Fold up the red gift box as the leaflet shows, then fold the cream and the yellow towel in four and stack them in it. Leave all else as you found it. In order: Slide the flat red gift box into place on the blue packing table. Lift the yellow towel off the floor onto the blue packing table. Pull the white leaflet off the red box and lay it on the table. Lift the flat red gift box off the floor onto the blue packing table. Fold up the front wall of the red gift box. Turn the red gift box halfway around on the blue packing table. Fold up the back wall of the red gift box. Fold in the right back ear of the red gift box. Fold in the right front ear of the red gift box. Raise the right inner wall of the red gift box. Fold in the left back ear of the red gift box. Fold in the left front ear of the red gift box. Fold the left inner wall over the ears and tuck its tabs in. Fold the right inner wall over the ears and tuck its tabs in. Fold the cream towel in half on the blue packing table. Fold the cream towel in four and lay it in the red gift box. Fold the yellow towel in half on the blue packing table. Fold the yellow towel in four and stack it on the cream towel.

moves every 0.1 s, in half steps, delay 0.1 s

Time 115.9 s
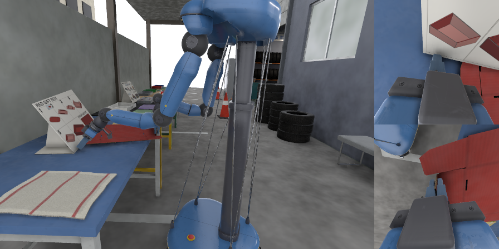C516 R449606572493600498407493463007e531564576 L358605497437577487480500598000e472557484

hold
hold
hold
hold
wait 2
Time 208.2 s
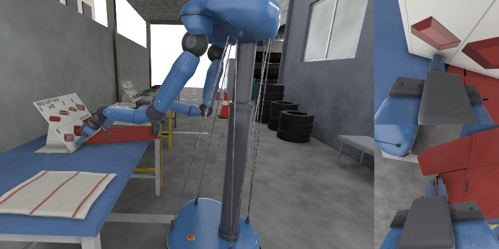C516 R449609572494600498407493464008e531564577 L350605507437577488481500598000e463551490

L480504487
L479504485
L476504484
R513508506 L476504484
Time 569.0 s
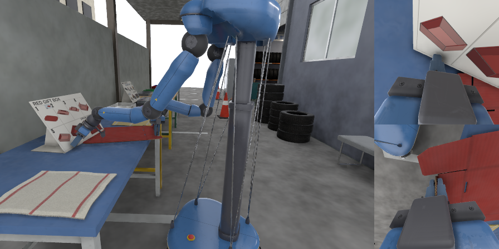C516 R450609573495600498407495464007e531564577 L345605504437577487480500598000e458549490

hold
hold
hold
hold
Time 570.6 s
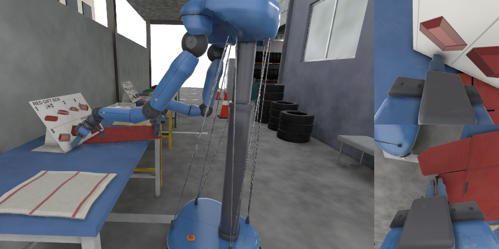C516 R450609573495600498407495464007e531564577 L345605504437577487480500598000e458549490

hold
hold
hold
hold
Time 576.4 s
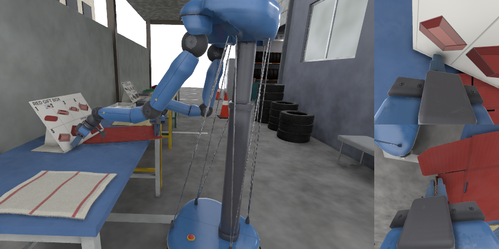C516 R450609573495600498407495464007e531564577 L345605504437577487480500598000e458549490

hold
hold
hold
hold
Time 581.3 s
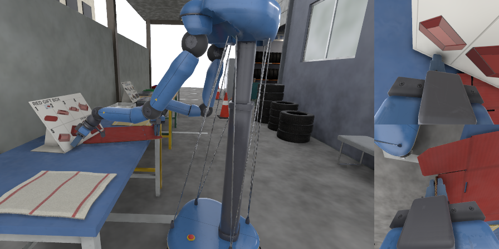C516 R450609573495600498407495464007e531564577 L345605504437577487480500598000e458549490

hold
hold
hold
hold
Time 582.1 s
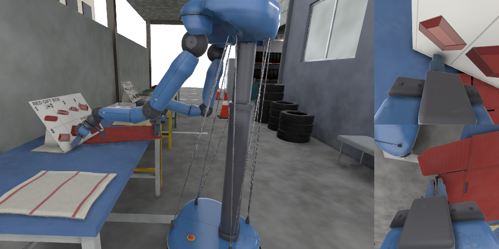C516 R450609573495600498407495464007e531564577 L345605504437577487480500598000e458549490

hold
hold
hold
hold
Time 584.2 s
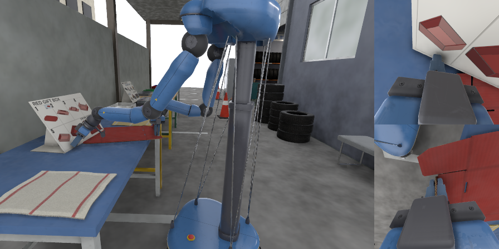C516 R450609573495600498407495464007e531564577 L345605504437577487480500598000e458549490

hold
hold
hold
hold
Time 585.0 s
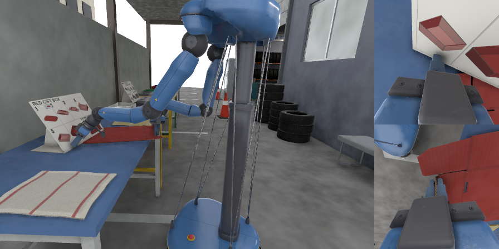C516 R450609573495600498407495464007e531564577 L345605504437577487480500598000e458549490

hold
hold
hold
hold
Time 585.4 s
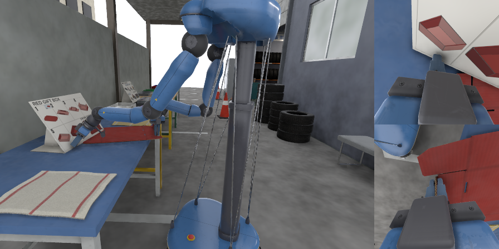C516 R450609573495600498407495464007e531564577 L345605504437577487480500598000e458549490

hold
hold
hold
hold
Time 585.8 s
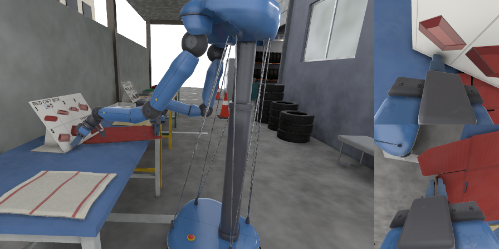C516 R450609573495600498407495464007e531564577 L345605504437577487480500598000e458549490

hold
hold
hold
hold
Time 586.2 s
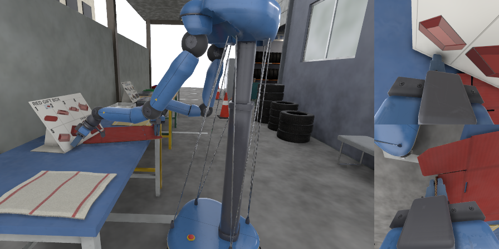C516 R450609573495600498407495464007e531564577 L345605504437577487480500598000e458549490

hold
hold
hold
hold
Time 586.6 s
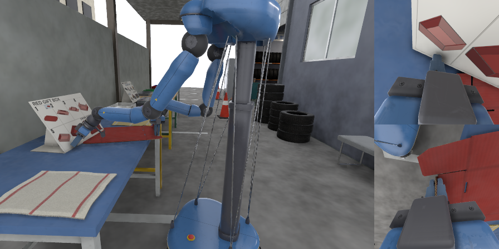C516 R450609573495600498407495464007e531564577 L345605504437577487480500598000e458549490

hold
hold
hold
hold
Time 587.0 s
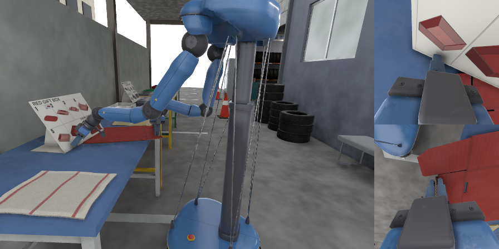C516 R450609573495600498407495464007e531564577 L345605504437577487480500598000e458549490

hold
hold
hold
hold
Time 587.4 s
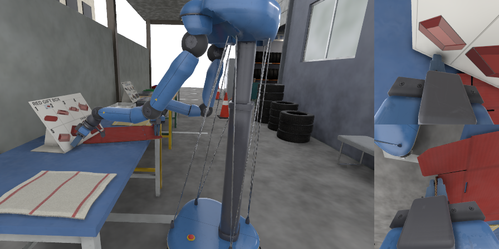C516 R450609573495600498407495464007e531564577 L345605504437577487480500598000e458549490

hold
hold
hold
hold
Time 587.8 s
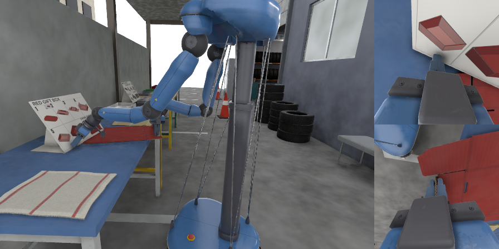C516 R450609573495600498407495464007e531564577 L345605504437577487480500598000e458549490

hold
hold
hold
hold
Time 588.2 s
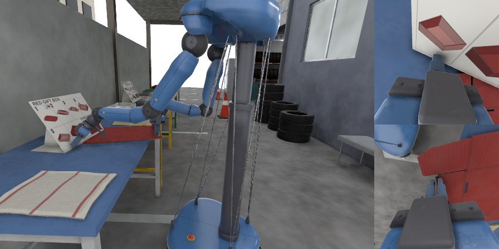C516 R450609573495600498407495464007e531564577 L345605504437577487480500598000e458549490

hold
hold
hold
hold
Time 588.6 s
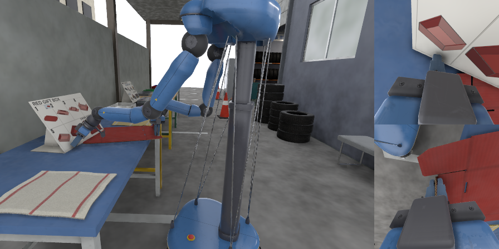C516 R450609573495600498407495464007e531564577 L345605504437577487480500598000e458549490

hold
hold
hold
hold
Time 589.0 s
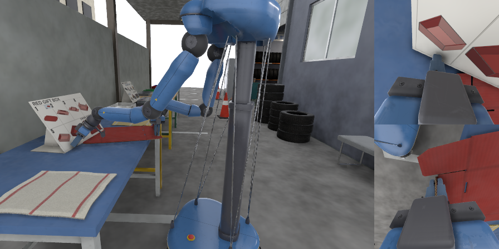C516 R450609573495600498407495464007e531564577 L345605504437577487480500598000e458549490

hold
hold
hold
hold
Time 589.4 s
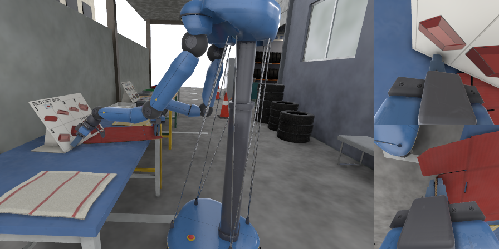C516 R450609573495600498407495464007e531564577 L345605504437577487480500598000e458549490

hold
hold
hold
hold
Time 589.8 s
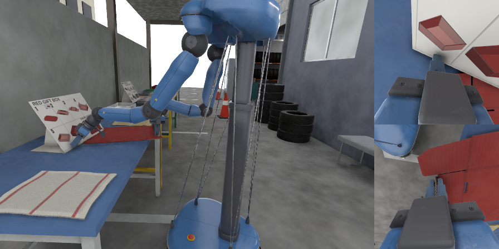C516 R450609573495600498407495464007e531564577 L345605504437577487480500598000e458549490

hold
hold
hold
hold
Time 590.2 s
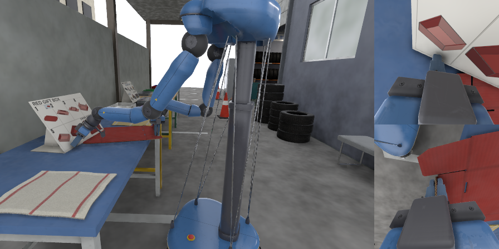C516 R450609573495600498407495464007e531564577 L345605504437577487480500598000e458549490

hold
hold
hold
hold
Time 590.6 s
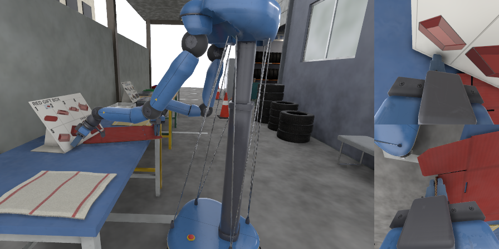C516 R450609573495600498407495464007e531564577 L345605504437577487480500598000e458549490

hold
hold
hold
hold
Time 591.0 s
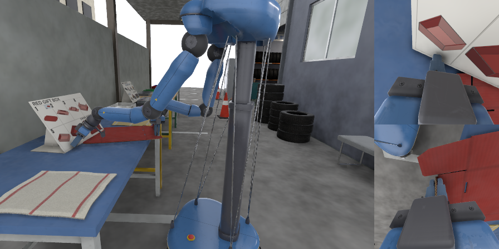C516 R450609573495600498407495464007e531564577 L345605504437577487480500598000e458549490

hold
hold
hold
hold
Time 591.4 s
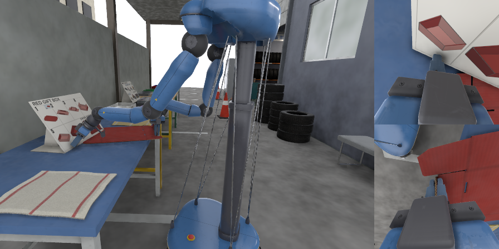C516 R450609573495600498407495464007e531564577 L345605504437577487480500598000e458549490

hold
hold
hold
hold
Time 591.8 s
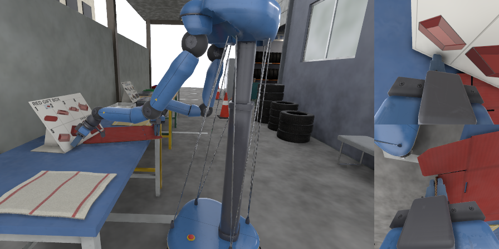C516 R450609573495600498407495464007e531564577 L345605504437577487480500598000e458549490

hold
hold
hold
hold
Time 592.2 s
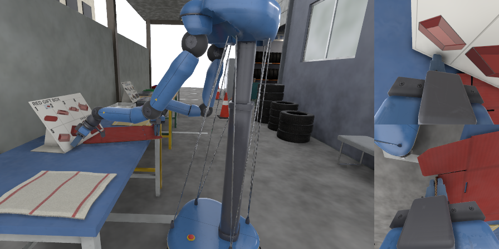C516 R450609573495600498407495464007e531564577 L345605504437577487480500598000e458549490

hold
hold
hold
hold
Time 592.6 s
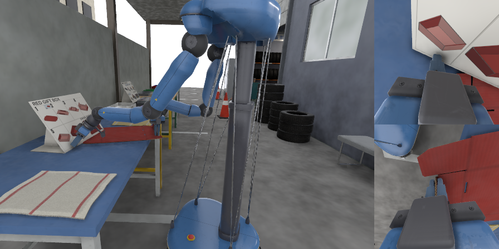C516 R450609573495600498407495464007e531564577 L345605504437577487480500598000e458549490

hold
hold
hold
hold
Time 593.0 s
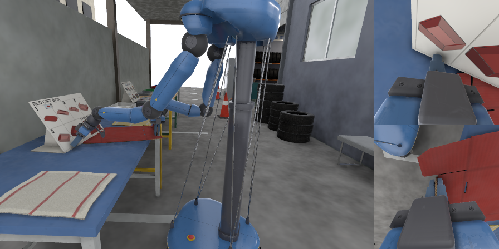C516 R450609573495600498407495464007e531564577 L345605504437577487480500598000e458549490

hold
hold
hold
hold
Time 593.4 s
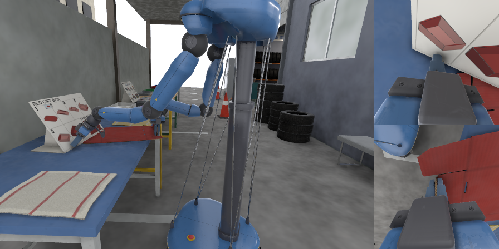C516 R450609573495600498407495464007e531564577 L345605504437577487480500598000e458549490

hold
hold
hold
hold
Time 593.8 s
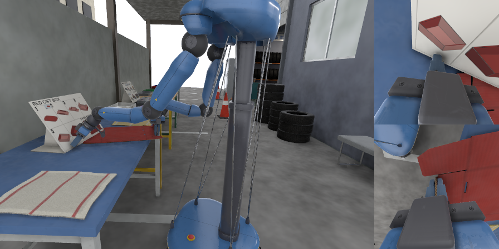C516 R450609573495600498407495464007e531564577 L345605504437577487480500598000e458549490

hold
hold
hold
hold
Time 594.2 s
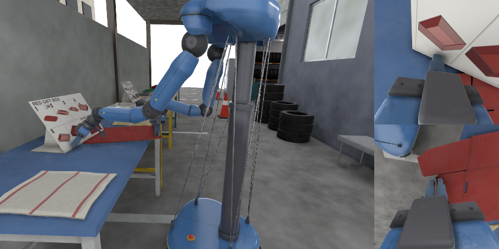C516 R450609573495600498407495464007e531564577 L345605504437577487480500598000e458549490

hold
hold
hold
hold
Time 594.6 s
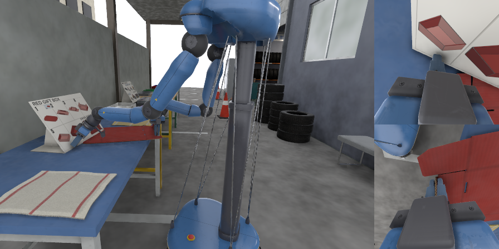C516 R450609573495600498407495464007e531564577 L345605504437577487480500598000e458549490

hold
hold
hold
hold
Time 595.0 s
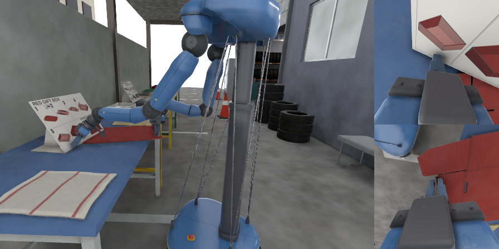C516 R450609573495600498407495464007e531564577 L345605504437577487480500598000e458549490

hold
hold
hold
hold
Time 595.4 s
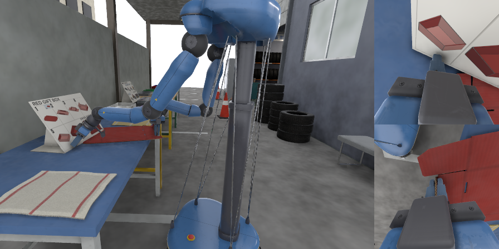C516 R450609573495600498407495464007e531564577 L345605504437577487480500598000e458549490

hold
hold
hold
hold
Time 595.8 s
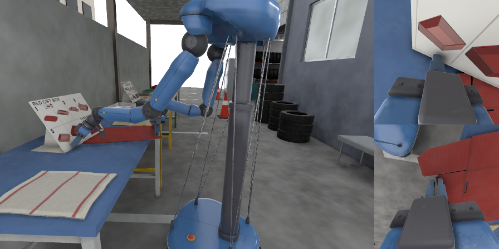C516 R450609573495600498407495464007e531564577 L345605504437577487480500598000e458549490

hold
hold
hold
hold
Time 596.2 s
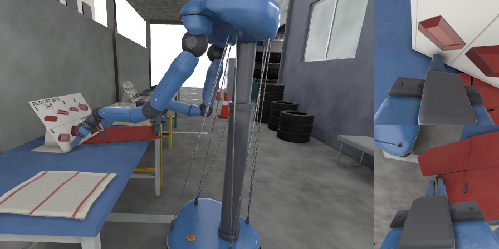C516 R450609573495600498407495464007e531564577 L345605504437577487480500598000e458549490

hold
hold
hold
hold
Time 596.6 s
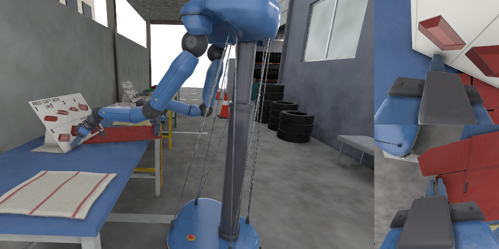C516 R450609573495600498407495464007e531564577 L345605504437577487480500598000e458549490

hold
hold
hold
hold
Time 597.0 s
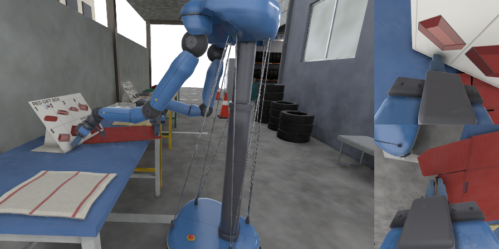C516 R450609573495600498407495464007e531564577 L345605504437577487480500598000e458549490

hold
hold
hold
hold
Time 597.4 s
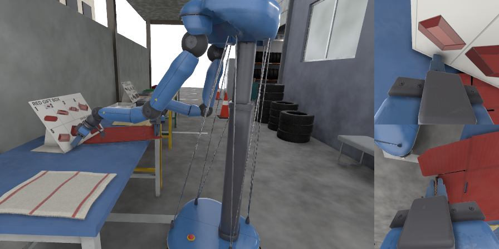C516 R450609573495600498407495464007e531564577 L345605504437577487480500598000e458549490

hold
hold
hold
hold
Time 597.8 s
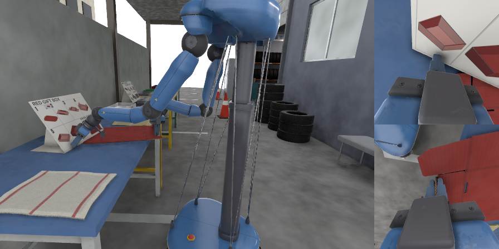C516 R450609573495600498407495464007e531564577 L345605504437577487480500598000e458549490

hold
hold
hold
hold
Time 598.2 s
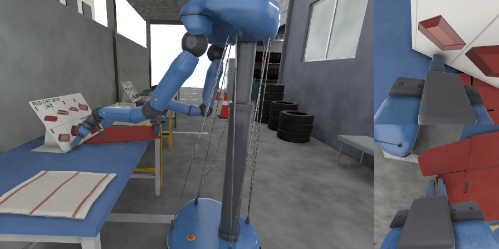C516 R450609573495600498407495464007e531564577 L345605504437577487480500598000e458549490

hold
hold
hold
hold
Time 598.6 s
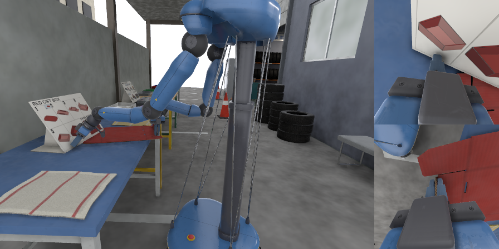C516 R450609573495600498407495464007e531564577 L345605504437577487480500598000e458549490

hold
hold
hold
hold
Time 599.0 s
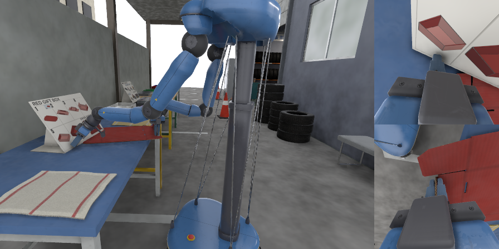C516 R450609573495600498407495464007e531564577 L345605504437577487480500598000e458549490

hold
hold
hold
hold
hold
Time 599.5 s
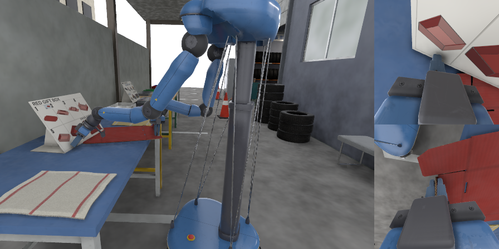C516 R450609573495600498407495464007e531564577 L345605504437577487480500598000e458549490

hold
hold
hold
hold
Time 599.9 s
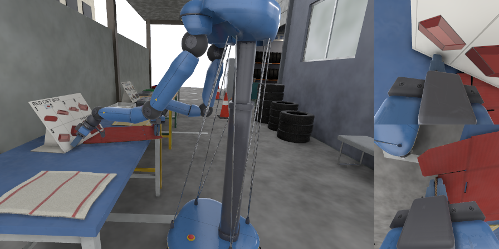C516 R450609573495600498407495464007e531564577 L345605504437577487480500598000e458549490

hold
hold
hold
hold
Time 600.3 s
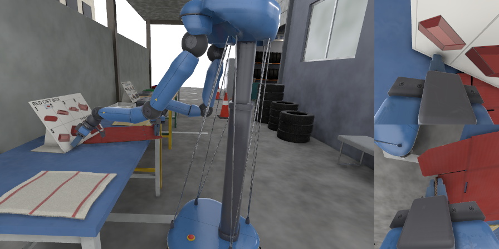C516 R450609573495600498407495464007e531564577 L345605504437577487480500598000e458549490

hold
hold
hold
hold
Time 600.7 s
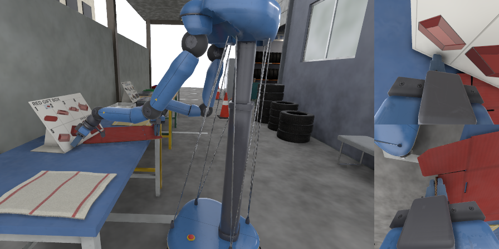C516 R450609573495600498407495464007e531564577 L345605504437577487480500598000e458549490

hold
hold
hold
hold
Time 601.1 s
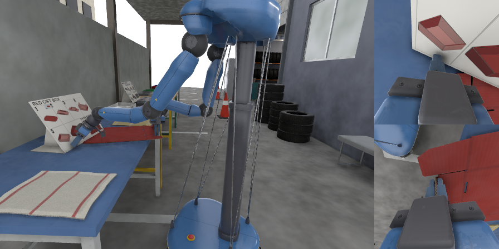C516 R450609573495600498407495464007e531564577 L345605504437577487480500598000e458549490

hold
hold
hold
hold
hold
